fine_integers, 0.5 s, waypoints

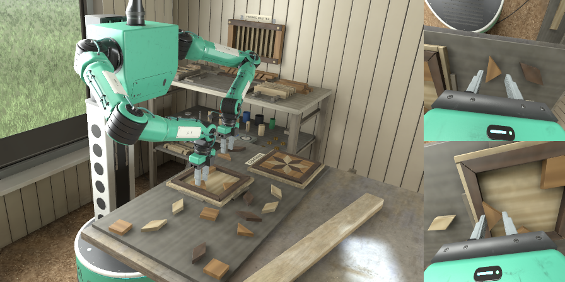R 452 -68 782, 0 0 -100, 0 100 0, 37. L 368 256 780, 0 -1 -100, 6 100 -1, 50. Base. Camera 1193 -1166 1511, -50 78 -39, 83 56 5
45210,-6837,78229,71,-31372,-35,3697,36839,25589,78009,901,31385,-81,5036,0,0,0

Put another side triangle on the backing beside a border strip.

45224,-7108,77200,86,-31398,-113,3113,36776,25538,75776,902,31383,-73,5036,9,77,1
